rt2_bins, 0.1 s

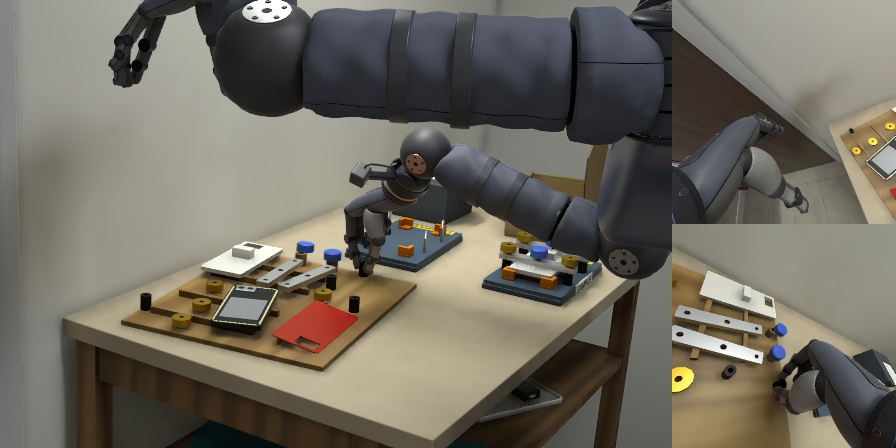R 495 -422 30, 0 0 -100, 81 -59 0, 3, tips 15 34 124, 16 59 125, 6 44 72, -10 41 63, -21 39 57. L 611 -3 357, 0 0 -100, -100 0 0, 96, tips 15 12 123, 21 -106 124, 4 -106 125, -13 -107 122, -28 -104 102. Base. Camera 72 1142 578, 28 -92 -29, -95 -30 6

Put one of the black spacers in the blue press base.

0 128 128 128 128 128 128 255 128 126 129 128 129 129 128 128 127 128 128 128 128 128 128 128 128 128 128 128 128 0 128 128 128 128 128 128 128 128 128 128 128 128 128 128 128 128 128 128
